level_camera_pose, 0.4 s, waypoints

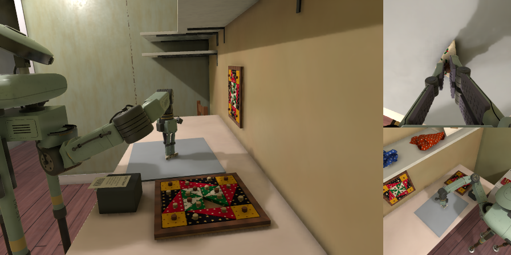R -120 386 1092, 0 100 0, 67 0 -74, 8. Base. Camera 426, -1 25 97, 100 4 0
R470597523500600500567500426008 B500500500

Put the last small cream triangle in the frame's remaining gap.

R470593523500600500567500426008
